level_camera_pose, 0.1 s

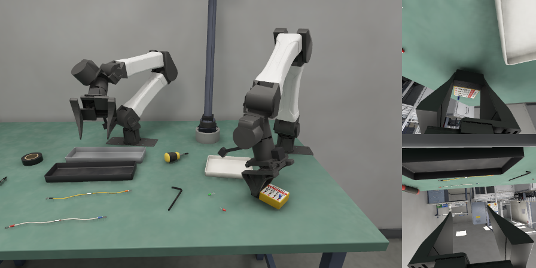R -327 326 712, 14 46 -88, 97 9 20, 75. L 166 429 588, 26 93 -27, 70 1 72, 55. Camera 450, 0 41 91, 100 0 0
R418582428514546412597509520075 L541607397526593473570501572055

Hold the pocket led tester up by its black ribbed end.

L541608397527592473567502574045
